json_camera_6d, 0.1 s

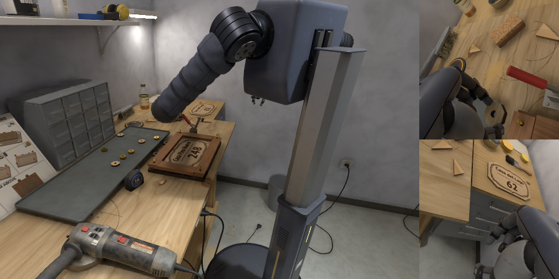R 293 -222 1420, -4 89 45, -79 -30 53, 18, tips 15 24 125, 15 69 126, 6 44 74, -9 40 66, -21 39 60. L -168 -118 1233, -4 90 44, 51 40 -76, 17, tips 15 -25 124, 15 -69 126, 7 -45 63, -10 -43 56, -22 -41 51. Base. Camera 586, 4 -89 -45
{"right": {"position": [0.293, -0.222, 1.420], "rotation": [-0.607, 0.336, -0.720, -0.794, -0.299, 0.530], "gripper": 0.018, "thumb": [0.015, 0.024, 0.125], "index": [0.015, 0.069, 0.126], "middle": [0.006, 0.044, 0.074], "ring": [-0.009, 0.040, 0.066], "little": [-0.021, 0.039, 0.060]}, "left": {"position": [-0.168, -0.118, 1.233], "rotation": [0.857, -0.199, 0.476, 0.514, 0.395, -0.761], "gripper": 0.017, "thumb": [0.015, -0.025, 0.124], "index": [0.015, -0.069, 0.126], "middle": [0.007, -0.045, 0.063], "ring": [-0.010, -0.043, 0.056], "little": [-0.022, -0.041, 0.051]}, "base": [0.000, 0.000, 0.000]}

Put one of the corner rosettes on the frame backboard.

{"right": {"position": [0.293, -0.222, 1.420], "rotation": [-0.607, 0.337, -0.720, -0.794, -0.298, 0.530], "gripper": 0.018, "thumb": [0.015, 0.025, 0.125], "index": [0.015, 0.069, 0.126], "middle": [0.006, 0.044, 0.075], "ring": [-0.010, 0.040, 0.066], "little": [-0.021, 0.039, 0.059]}, "left": {"position": [-0.168, -0.100, 1.243], "rotation": [0.857, -0.201, 0.475, 0.515, 0.397, -0.760], "gripper": 0.002, "thumb": [0.016, -0.036, 0.122], "index": [0.016, -0.058, 0.123], "middle": [0.007, -0.045, 0.063], "ring": [-0.010, -0.043, 0.056], "little": [-0.021, -0.041, 0.051]}, "base": [0.000, 0.000, 0.000]}
